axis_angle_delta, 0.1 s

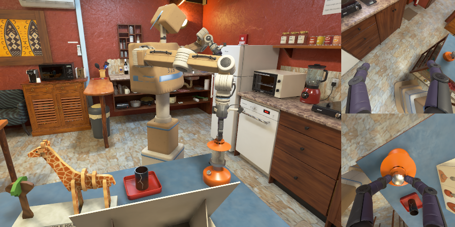R 504 -416 232, -1 1 -100, 24 -97 -1, 27, tips 0 -22 145, 0 21 146. L 364 330 472, 65 -20 -73, -10 -98 18, 126, tips 0 75 146, 0 -74 147. Base. Camera 669 -1259 614, -41 86 -32, 90 43 0

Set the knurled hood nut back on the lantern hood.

right position: 0.0 0.0 0.0; rotation: -0.69 -0.01 0.73 0.1; gripper: 3.3; thumb: 0.0 -0.3 0.0; index: 0.0 0.3 0.0
left position: 0.0 0.0 0.0
base: 0.0 0.0 0.0
